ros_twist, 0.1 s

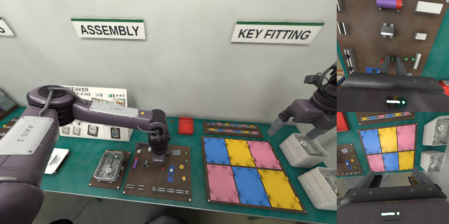R 413 -357 305, 0 0 -100, 0 -100 0, 110. L 402 74 21, 0 0 -100, 100 2 0, 18. Base. Camera 136 7 641, 70 8 -71, 11 -99 0

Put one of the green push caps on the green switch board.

right_twist: {linear: {x: 0.000, y: 0.000, z: 0.000}, angular: {x: 0.00, y: 0.00, z: 0.00}}
right_gripper: {position: 0.110}
left_twist: {linear: {x: 0.002, y: -0.002, z: -0.008}, angular: {x: 0.00, y: 0.00, z: 0.00}}
left_gripper: {position: 0.018}
cmd_vel: {linear: {x: 0.000, y: 0.000}, angular: {z: 0.00}}
